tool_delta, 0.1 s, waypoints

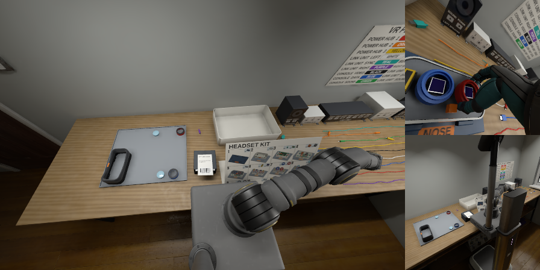R 693 701 338, 0 100 0, 41 -1 91, 52, tips 13 7 104, 18 71 105, 4 72 105. Base. Head -5 55. Camera 1542, 0 82 57, 100 0 0

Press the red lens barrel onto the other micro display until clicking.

R500499492501501500513t500492500i500509500m500509500 B500501500 E499499
